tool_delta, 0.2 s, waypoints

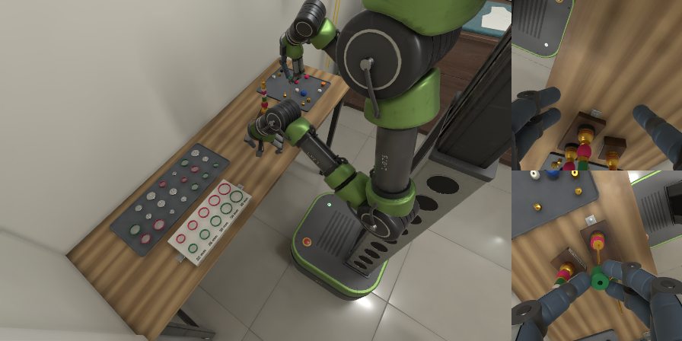R 82 584 812, 0 100 0, 59 0 -81, 11, tips 0 -14 146, 12 14 147, -12 15 147. L -20 693 574, 6 96 27, -97 0 24, 71, tips 0 45 145, 12 -43 146, -12 -43 147. Base. Camera 1629, -7 82 56, 100 8 0

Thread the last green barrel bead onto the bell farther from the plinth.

R500500512500500500489t500503499i500498499m500498500 L500500500500500500501t500500500i500500500m500500500 B500500500
